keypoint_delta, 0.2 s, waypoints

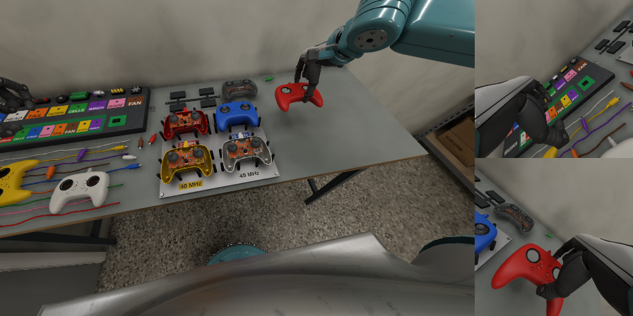R 184 293 403, 0 100 0, -11 0 99, 41, tips 15 8 124, 16 83 125, 6 44 63. L -458 259 247, 0 100 0, 19 0 -98, 28, tips 16 -17 107, 16 -77 108, 6 -43 74. Base. Camera 400, 0 86 50, 100 0 0

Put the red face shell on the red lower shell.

R447499490499500515502500485t501520498i501481498m500500500 L500500500499500504501500495t500500500i500500500m500500500
